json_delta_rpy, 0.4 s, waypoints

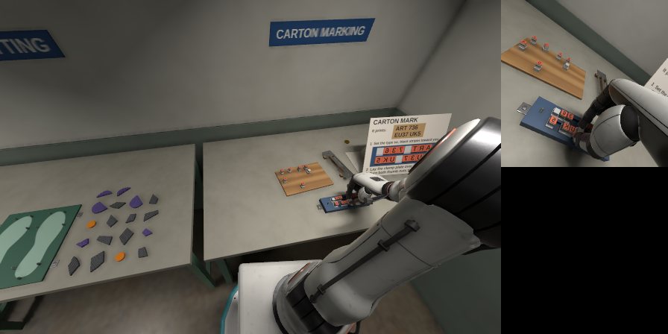R 423 -315 54, 4 0 -100, 100 2 4, 0, tips 22 50 177, 24 80 178, 9 64 89, -14 61 79, -31 60 72. Base. Camera 20 151 729, 67 -3 -74, -5 -100 0

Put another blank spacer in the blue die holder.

{"arm": {"position": {"x": -0.9, "y": 10.6, "z": 0.1}, "rotation": {"roll": -0.1, "pitch": 0.0, "yaw": 0.0}, "thumb": {"thumb_x": 1.3, "thumb_y": 9.2, "thumb_z": -2.4}, "index": {"index_x": 1.2, "index_y": -8.9, "index_z": -3.0}, "middle": {"middle_x": -0.1, "middle_y": -0.5, "middle_z": 0.1}, "ring": {"ring_x": -0.4, "ring_y": -0.2, "ring_z": 0.1}, "little": {"little_x": 0.8, "little_y": -0.3, "little_z": 0.4}}}
